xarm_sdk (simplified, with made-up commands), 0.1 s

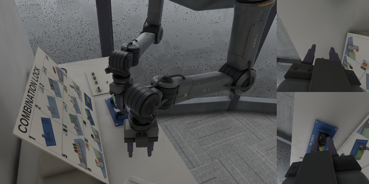R 321 42 69, 0 0 -100, 85 52 0, 29. L 347 300 90, 0 0 -100, 95 -32 0, 49. Base. Camera 495 633 595, -31 -74 -60, -93 37 2
right.set_servo_cartesian([321.4, 41.7, 69.3, 179.8, 0.0, 121.4])
right.set_gripper_position(262)
left.set_servo_cartesian([347.3, 300.3, 90.3, 179.9, -0.1, 71.6])
left.set_gripper_position(439)
base.move(0.0, 0.0, 0.0)

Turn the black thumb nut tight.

right.set_servo_cartesian([321.4, 41.7, 69.3, 179.8, 0.0, 147.4])
left.set_servo_cartesian([347.0, 300.6, 90.4, 179.9, -0.1, 71.6])
base.move(0.0, 0.1, 0.0)
